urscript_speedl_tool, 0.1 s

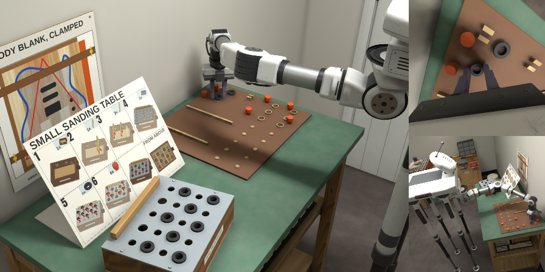R 49 878 1550, 0 100 1, 99 0 12, 30. Base. Camera 1758, 0 57 82, 100 0 0

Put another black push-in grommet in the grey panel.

speedl(in_tool([0.000, 0.000, -0.030, 0.00, 0.00, 0.00]), a=5)
rq_move(255)
set_base([0.000, 0.000, 0.00])
